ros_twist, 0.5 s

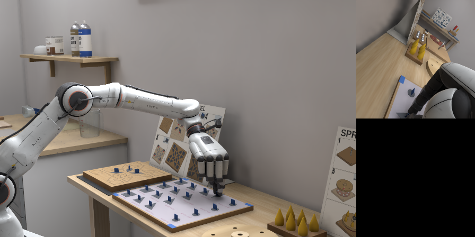R 617 -428 47, -4 -10 -99, -44 -89 11, 0, tips 22 57 176, 24 74 178, 9 61 95, -14 58 85, -30 57 77. Base. Camera -714 -1311 563, 78 61 -17, 61 -79 -3

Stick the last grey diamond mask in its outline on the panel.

twist: {linear: {x: -0.002, y: 0.178, z: 0.065}, angular: {x: 0.00, y: 0.00, z: 0.38}}
gripper: {position: 0.000}
thumb: {thumb_x: 0.001, thumb_y: 0.002, thumb_z: 0.000}
index: {index_x: 0.000, index_y: 0.000, index_z: 0.000}
middle: {middle_x: 0.000, middle_y: 0.002, middle_z: -0.008}
ring: {ring_x: -0.002, ring_y: 0.002, ring_z: -0.006}
little: {little_x: -0.001, little_y: 0.002, little_z: -0.006}
cmd_vel: {linear: {x: 0.000, y: 0.000}, angular: {z: 0.000}}
